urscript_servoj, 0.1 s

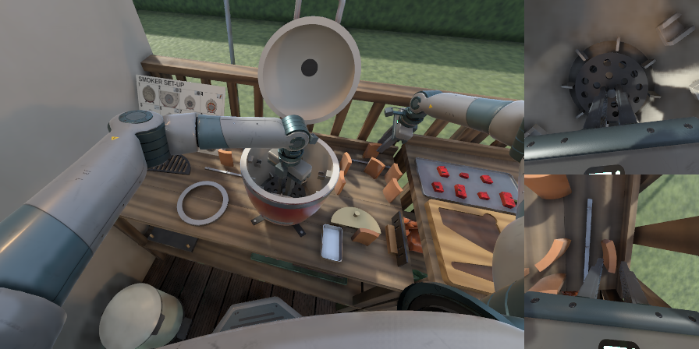R joints 80 58 -105 57 -80 53 -65, 692 -631 82, 24 1 -97, 86 -47 21, 34. L joints 78 -4 -98 86 78 -82 38, 513 -159 115, 0 0 -100, -81 -59 0, 17. Torso joints 725. Base. Head -9 52. Camera 132 -16 722, 60 -10 -79, -16 -99 0
servoj([1.3894, 1.0189, -1.8375, 1.0024, -1.3972, 0.9211, -1.1338]) # right
rq_move(188) # right
servoj([1.3624, -0.0671, -1.7068, 1.5035, 1.3675, -1.4336, 0.6594]) # left
rq_move(221) # left
set_torso([0.725])
set_base([0.000, 0.000, 0.0000])
set_head([-0.1643, 0.9066])

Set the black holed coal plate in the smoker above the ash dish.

servoj([1.3846, 1.0167, -1.8372, 0.9997, -1.3980, 0.9151, -1.1336]) # right
servoj([1.3466, -0.0682, -1.7156, 1.4940, 1.3524, -1.4237, 0.6559]) # left
rq_move(255) # left
set_base([0.000, 0.000, 0.0002])
set_head([-0.1625, 0.9065])
